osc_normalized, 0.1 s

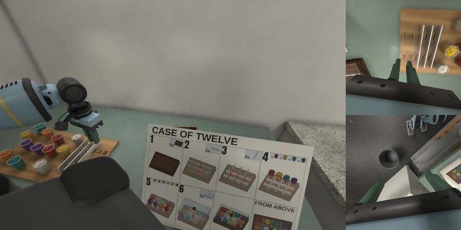R 330 -303 189, 0 1 -100, 0 100 1, 110. L 250 560 125, 0 -2 -100, -33 94 -2, 17. Base. Head 42 35. Camera 158 59 523, 61 55 -57, 67 -74 0

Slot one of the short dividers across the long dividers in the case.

[0.000, 0.000, 0.000, 0.000, 0.000, 0.000, -1.00, -0.083, 0.067, -0.003, 0.004, 0.004, 0.081, 0.69, 0.000, 0.000, 0.000, 0.000, 0.000]
